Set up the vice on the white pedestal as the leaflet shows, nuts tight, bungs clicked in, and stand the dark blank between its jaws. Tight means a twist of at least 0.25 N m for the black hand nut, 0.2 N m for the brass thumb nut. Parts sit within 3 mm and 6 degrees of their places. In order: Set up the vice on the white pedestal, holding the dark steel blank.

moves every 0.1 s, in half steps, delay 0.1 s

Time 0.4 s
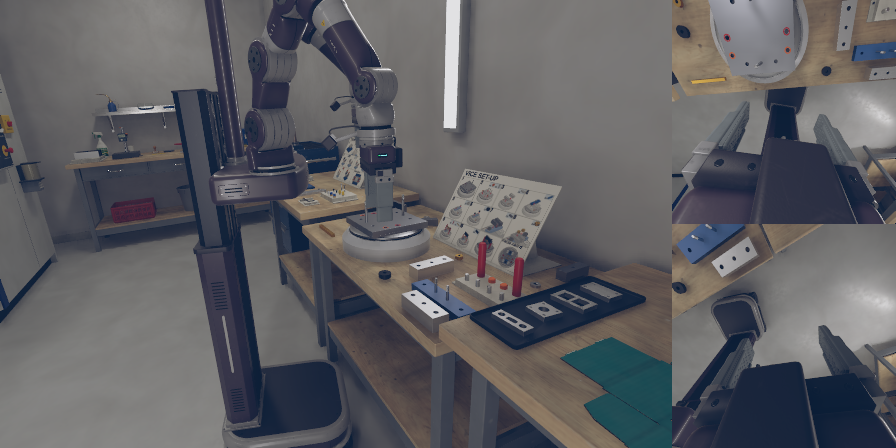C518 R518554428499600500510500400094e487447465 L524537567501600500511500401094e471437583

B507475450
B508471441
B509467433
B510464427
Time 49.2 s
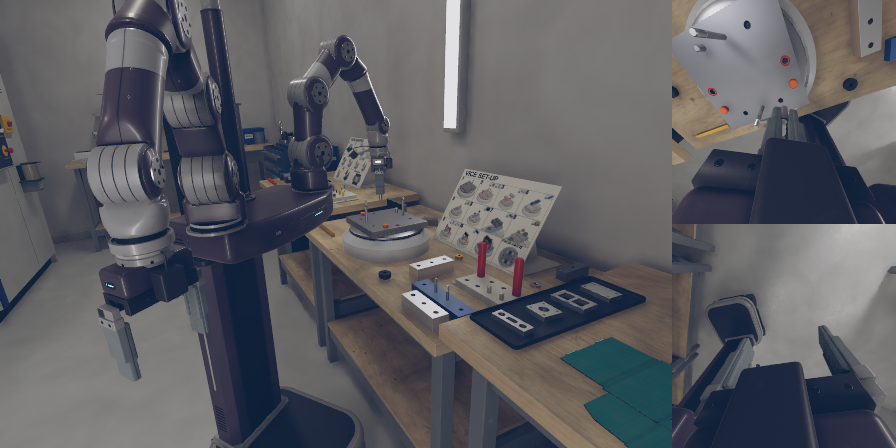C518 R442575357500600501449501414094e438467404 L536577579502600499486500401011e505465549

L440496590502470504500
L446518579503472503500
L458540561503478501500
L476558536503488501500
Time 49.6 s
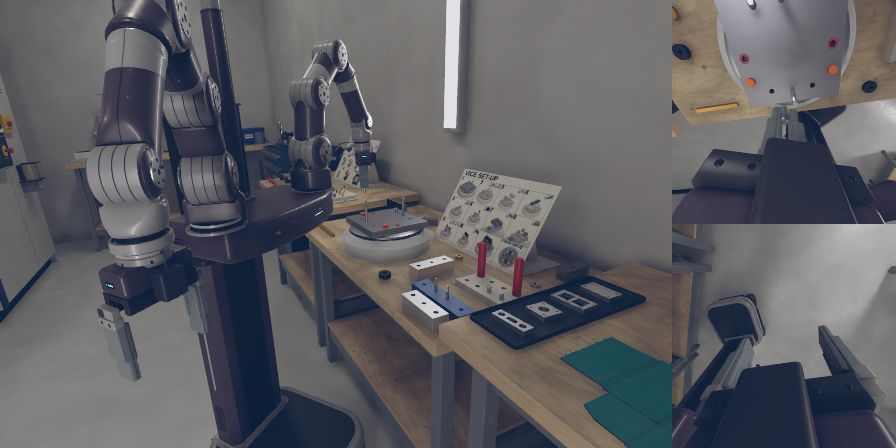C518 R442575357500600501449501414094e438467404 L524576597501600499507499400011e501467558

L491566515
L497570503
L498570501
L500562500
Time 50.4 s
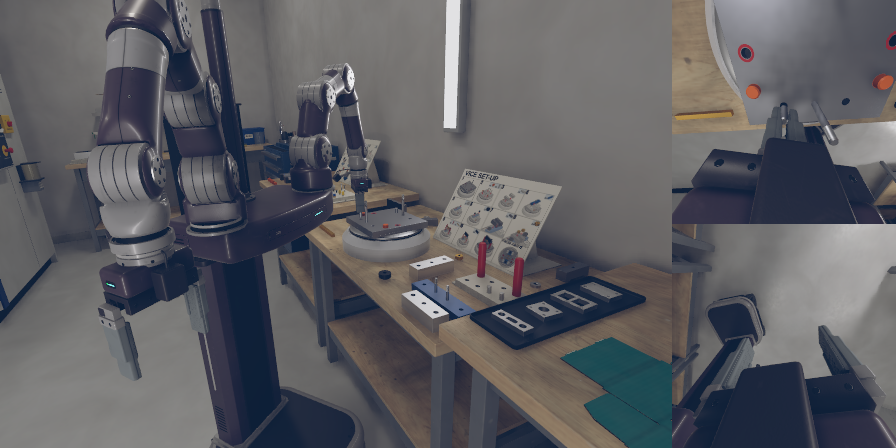C518 R442575357500600501449501414094e438467404 L520601602501600500512500401011e506482573

hold
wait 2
L499504498
L499506498
L499508498
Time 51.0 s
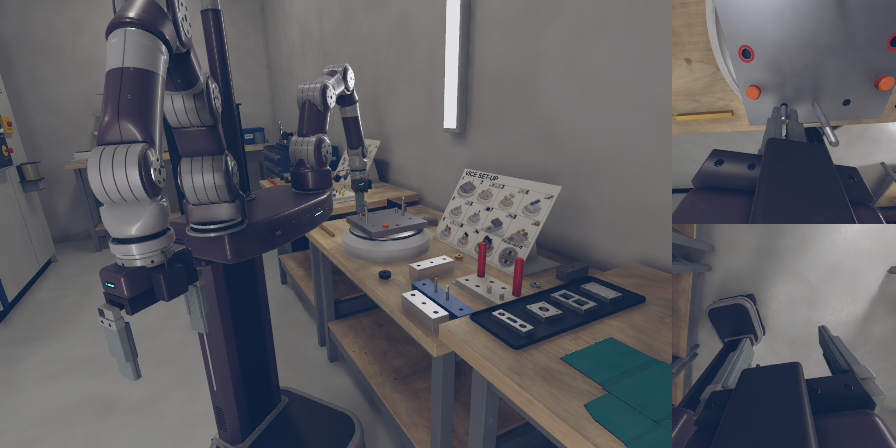C518 R442575357500600501449501414094e438467404 L520601602501600500512500401011e506482574

L499508498
L500508500
L500508500
L499510498
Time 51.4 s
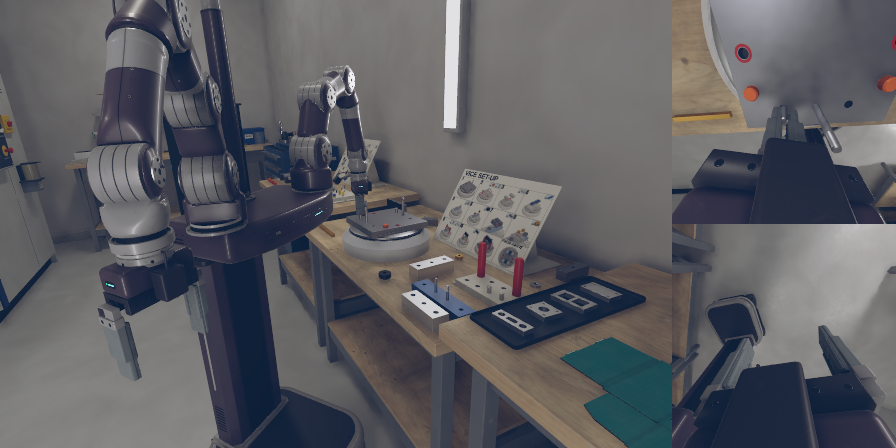C518 R442575357500600501449501414094e438467404 L520603602501600500512500401011e507483574

L500510500
L500508500
L499508498
L499508498
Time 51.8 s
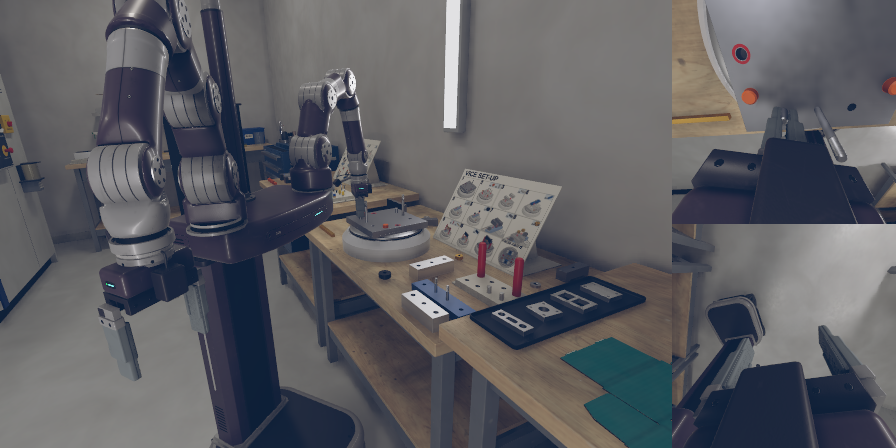C518 R442575357500600501449501414094e438467404 L520605602501600500512500401011e507485576

L500508500
hold
L500498500
hold
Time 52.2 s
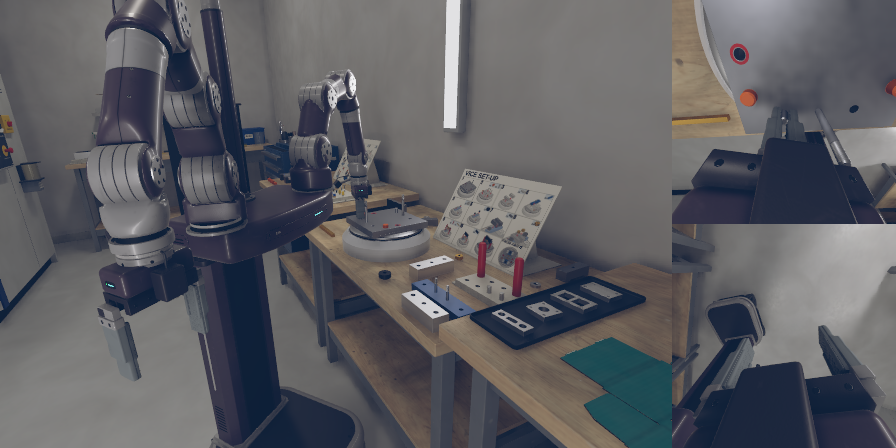C518 R442575357500600501449501414094e438467404 L520607602501600500512500401011e508486576

hold
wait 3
L500500500500500500511
hold
hold
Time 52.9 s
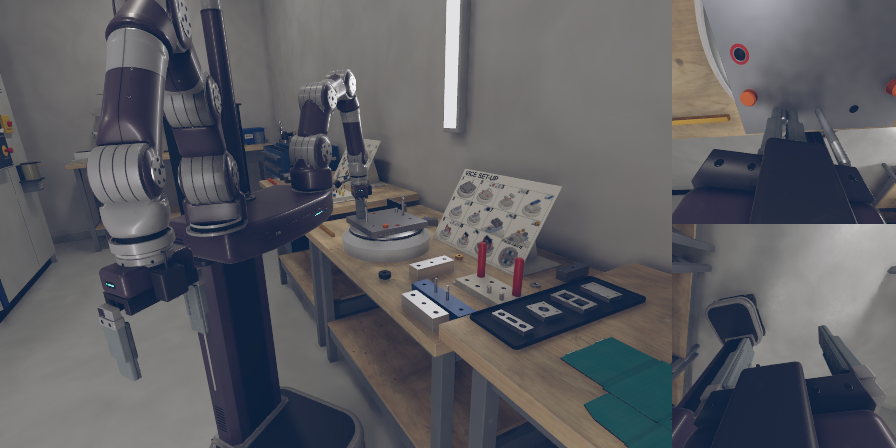C518 R442575357500600501449501414094e438467404 L520607602501600500512500401018e508486576

L499498498
hold
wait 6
L499474498
L499446498
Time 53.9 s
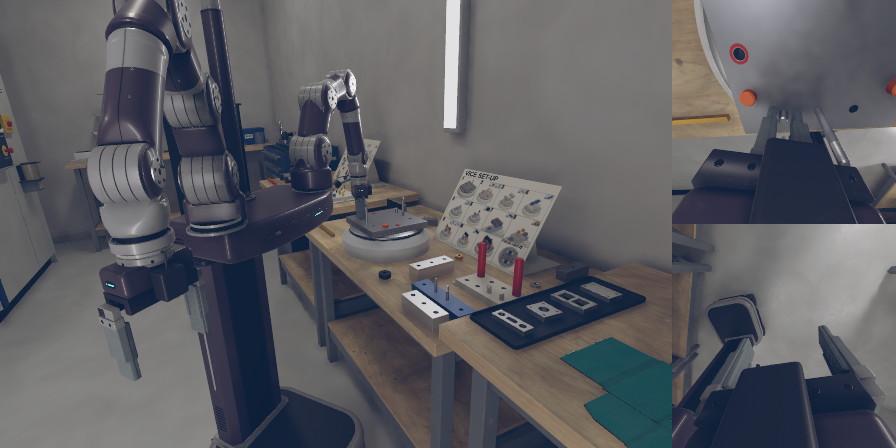C518 R442575357500600501449501414094e438467404 L520607602501600500512500401022e508486576

L499420498
L503402497500500500504
L511402480500506500500
L524414460498512501500
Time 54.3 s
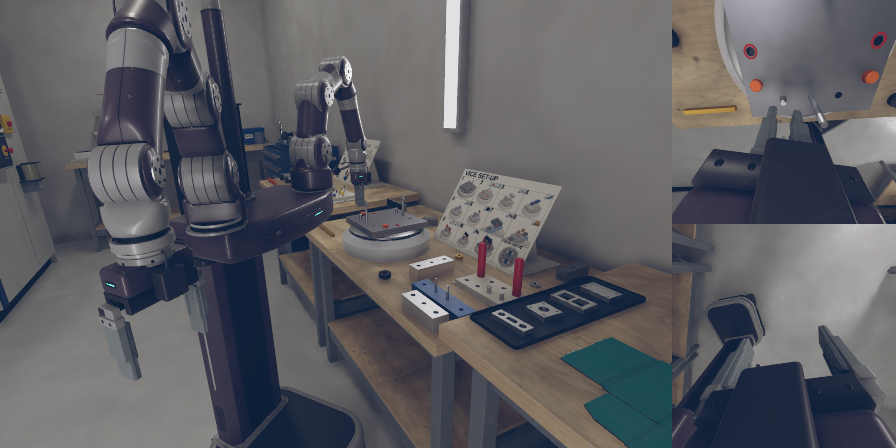C518 R442575357500600501449501414094e438467404 L520591601501600501512501401022e503475568

L541444438498518501500
L554476421498524501500
L559502413498528501500
L560518410498530501500
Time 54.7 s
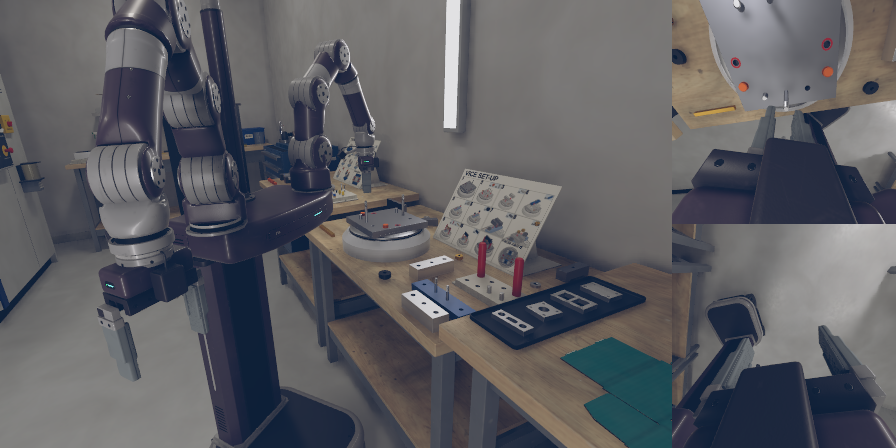C518 R442575357500600501449501414094e438467404 L528579589501600501500501400026e503467554

L559528411497528499500
L557532412497526499500
L556534414497528499500
L557536414497528499500
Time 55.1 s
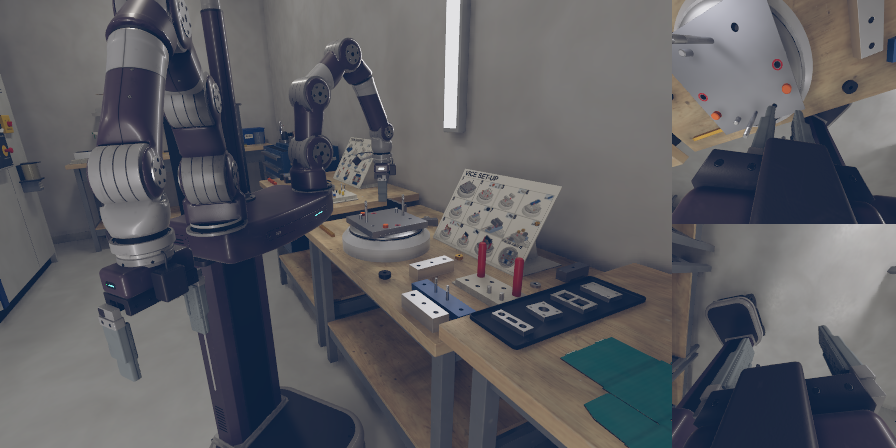C518 R442575357500600501449501414094e438467404 L541584570500600501479501402026e511468548

L558538415497526499500
L556536414499526498500
L556536414499528498500
L556534414497528499500
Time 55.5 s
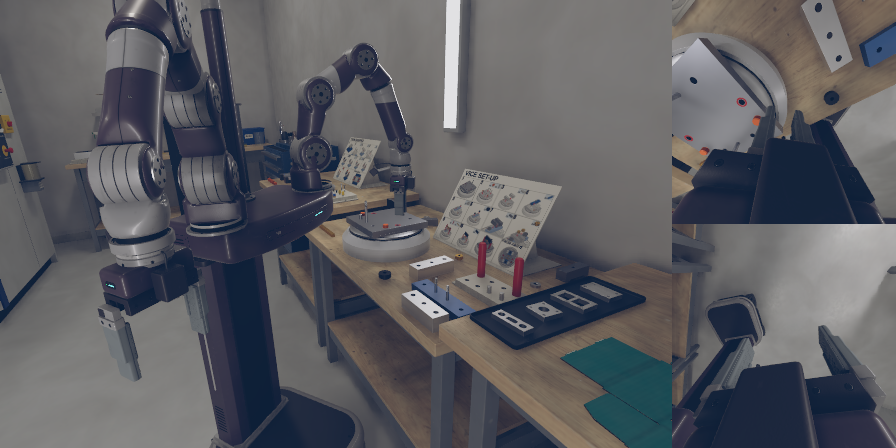C518 R442575357500600501449501414094e438467404 L553592552499600502460501408026e523473540

L557534414497526497500
L557534414497526497500
L557534414497528499500
L557534414497528499500
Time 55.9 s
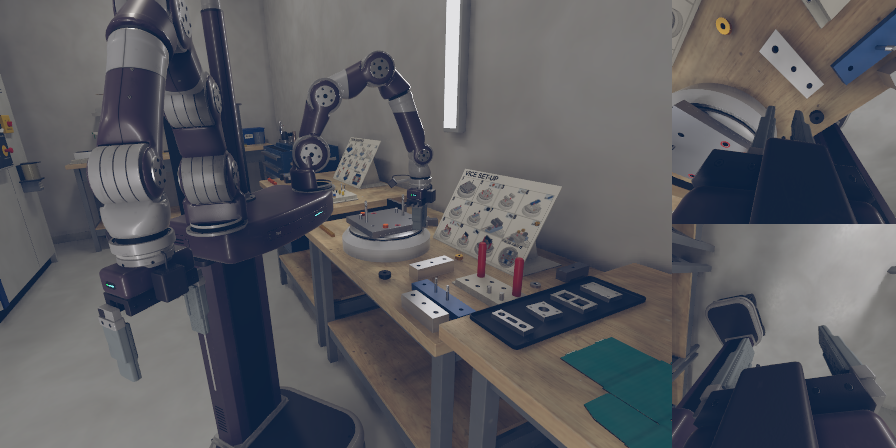C518 R442575357500600501449501414094e438467404 L566599534500600501443501418026e533481530

L557534414497528499500
L557534414497528499500
L557536414499526498500
L557534414499526498500
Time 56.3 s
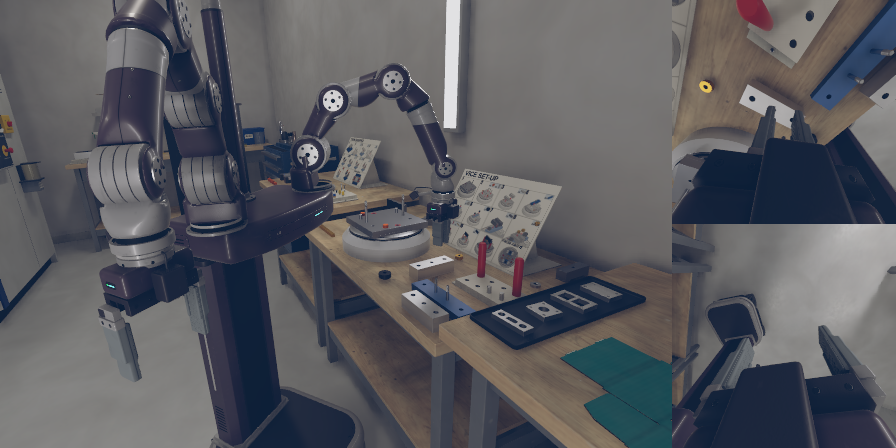C518 R442575357500600501449501414094e438467404 L578607515499600501427500431026e542490519

L556534414497528499500
L557534414497528497500
L556534416497528497500
L553532420497526499500
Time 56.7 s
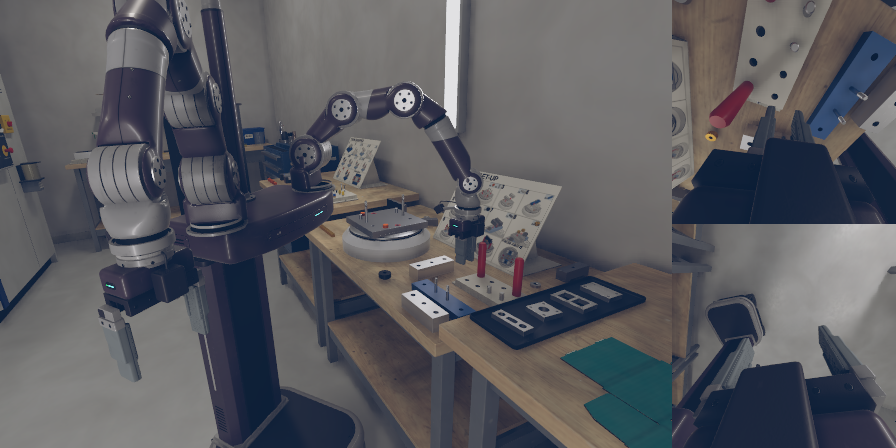C518 R442575357500600501449501414094e438467404 L590614497500600501415500447026e549503508

L544526434499520498500
L532518452499516498500
L515510474
hold
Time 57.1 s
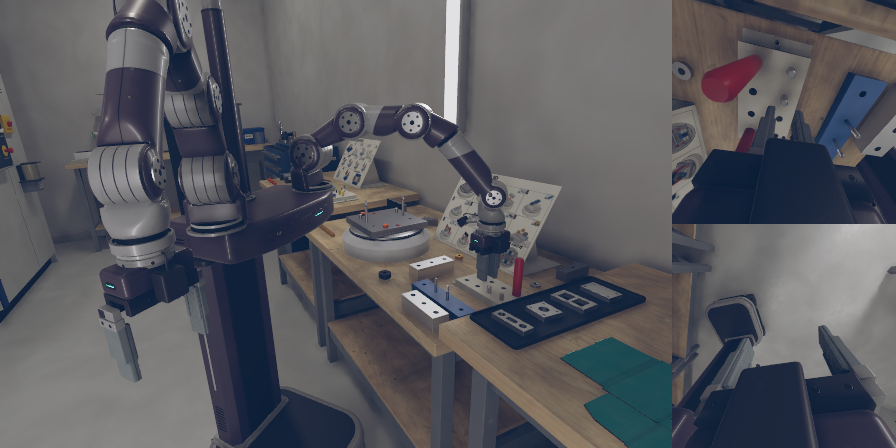C518 R442575357500600501449501414094e438467404 L600620483500600502408500461026e552515500

hold
hold
hold
hold
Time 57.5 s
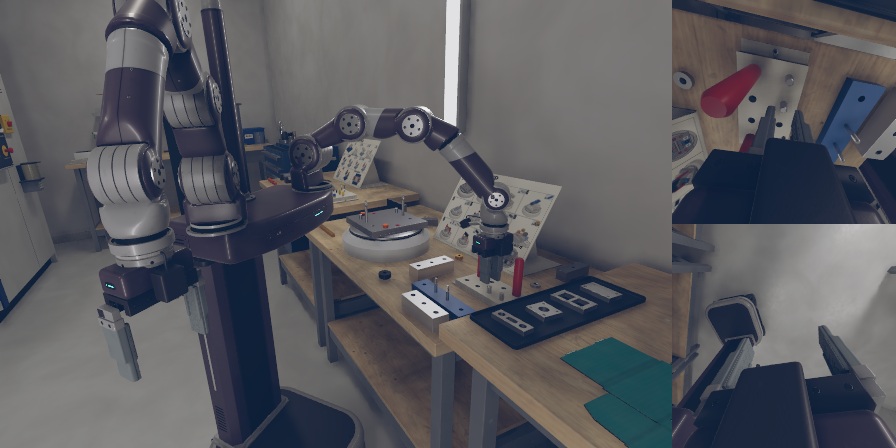C518 R442575357500600501449501414094e438467404 L600620482500600501407501462026e552516499

L501498502
hold
hold
L499498503
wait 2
L499514503497500499500
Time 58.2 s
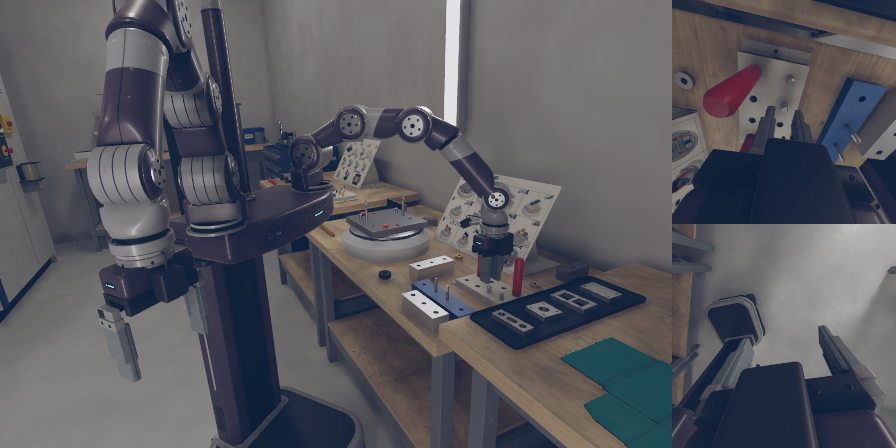C518 R442575357500600501449501414094e438467404 L601620482500600501407501462026e552516499

L497528503
L497530503
L498526501
L500518500499500498500
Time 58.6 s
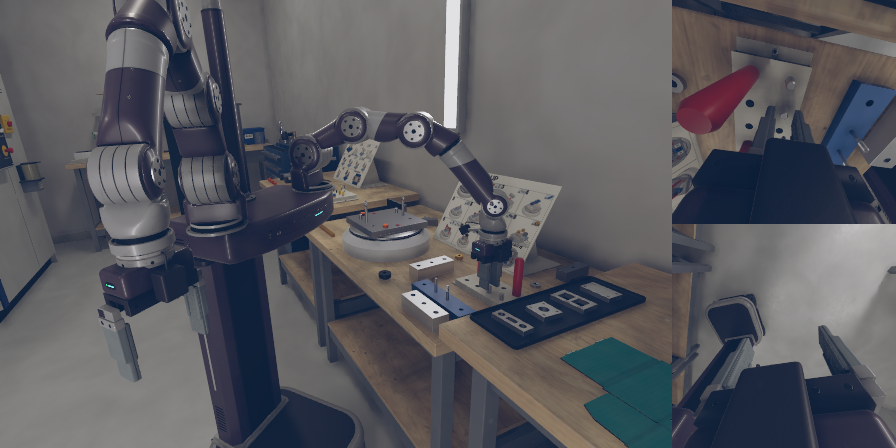C518 R442575357500600501449501414094e438467404 L600626482500600500407500462026e553520499

L498510501
hold
L499500503
L499498503500500500474
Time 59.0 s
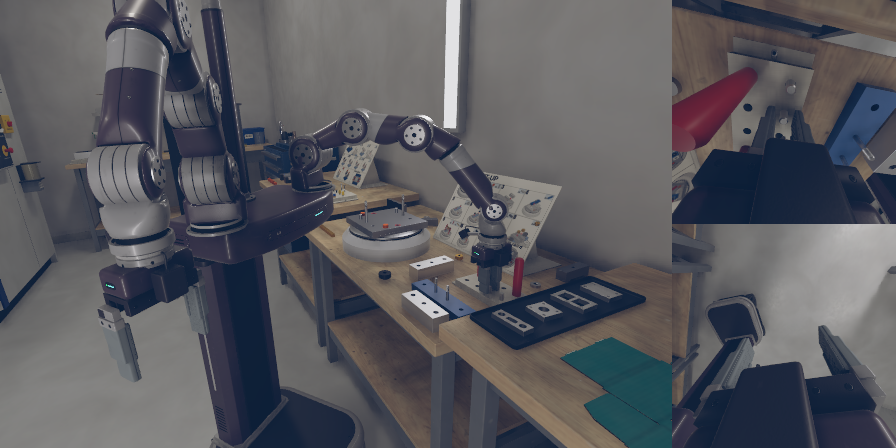C518 R442575357500600501449501414094e438467404 L600628482501600500407501462026e553522499

hold
hold
hold
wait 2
L498474501
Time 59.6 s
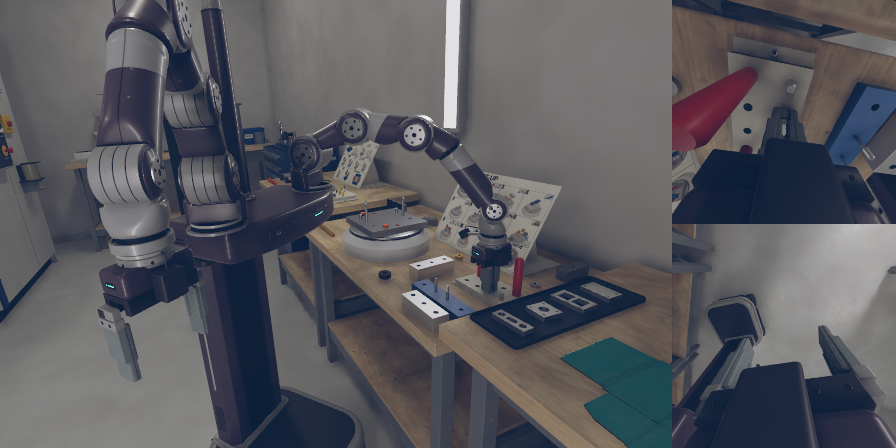C518 R442575357500600501449501414094e438467404 L600628482501600500407501462011e553522499

L499450503
L497432508
L492426518
L488422539
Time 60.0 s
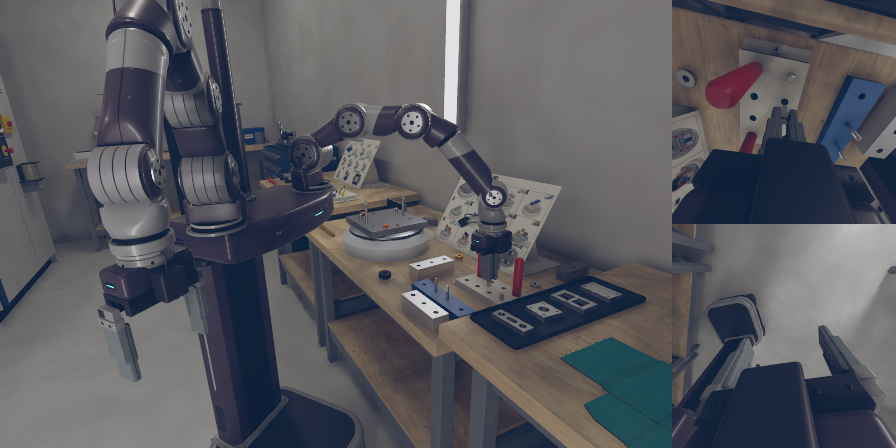C518 R442575357500600501449501414094e438467404 L600617483502600500407501462011e552514500

L482426561
L476434577
L473442587
L471458596
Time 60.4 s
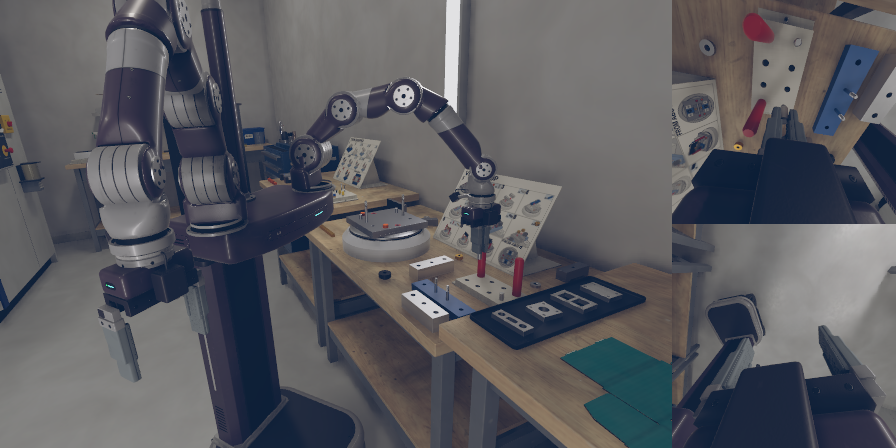C518 R442575357500600501449501414094e438467404 L596602496502600499407501462011e547498508

L468474602
L467488604
L466494607
L467498609
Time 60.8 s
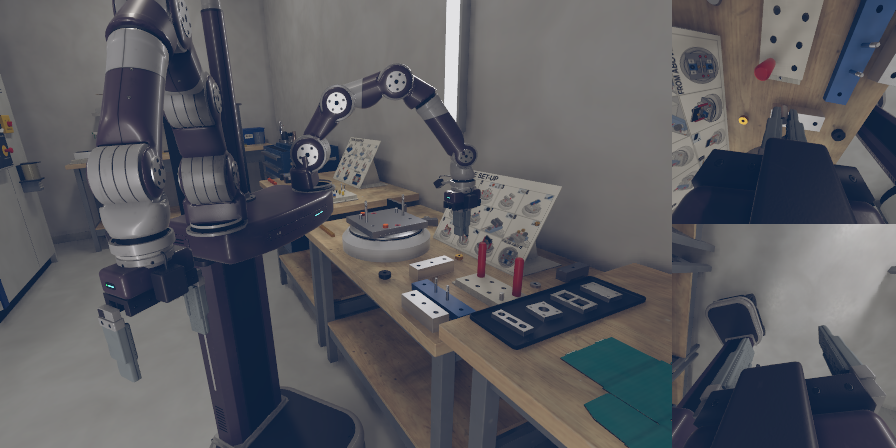C518 R442575357500600501449501414094e438467404 L590598517501600499407501462011e543489520

L468500606
L466500607
L468498606
L466498607
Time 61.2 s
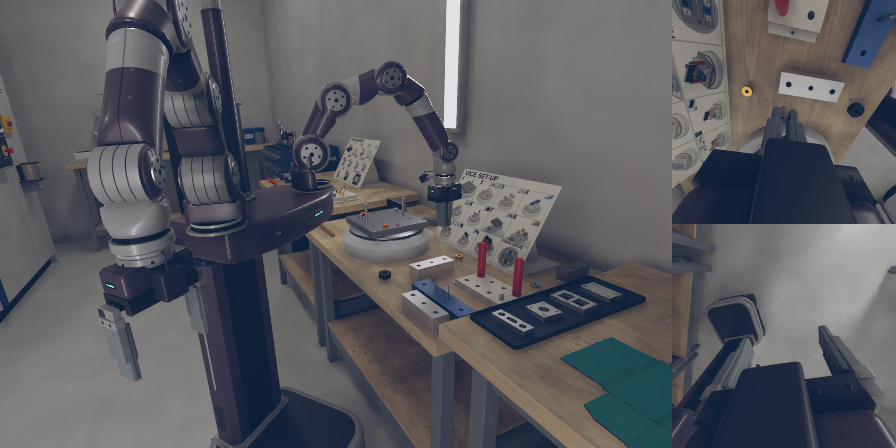C518 R442575357500600501449501414094e438467404 L583598540501600499407501462011e540486533

L466500607
L466500607
L466500607
L468500606
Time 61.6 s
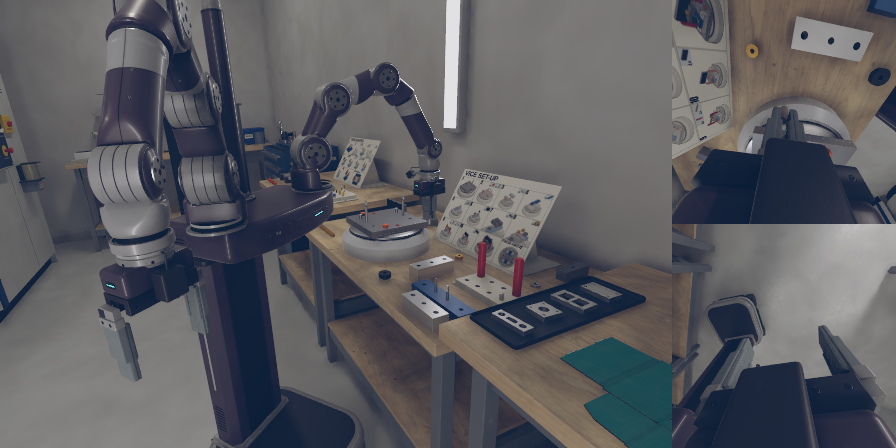C518 R442575357500600501449501414094e438467404 L576598562501600499407501462011e537486545

L467502604
L467508604
L469512599
L475512582500500500500
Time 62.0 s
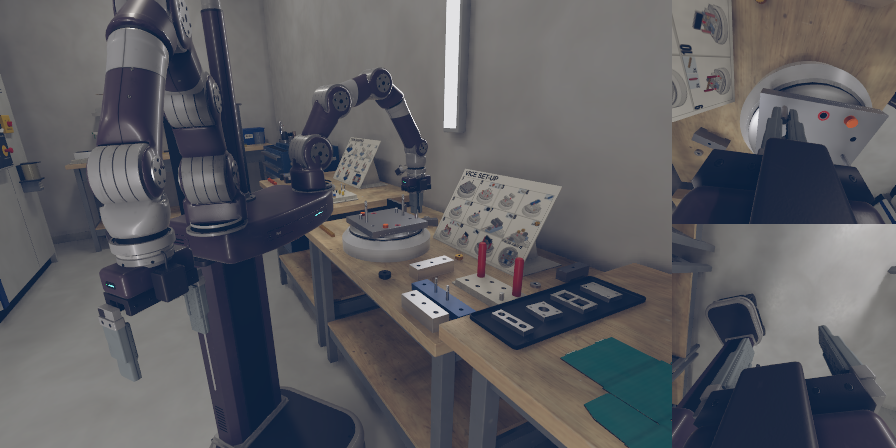C518 R442575357500600501449501414094e438467404 L570599584501600499407501462011e533488558

L482510555
L490506528
L496502510
hold
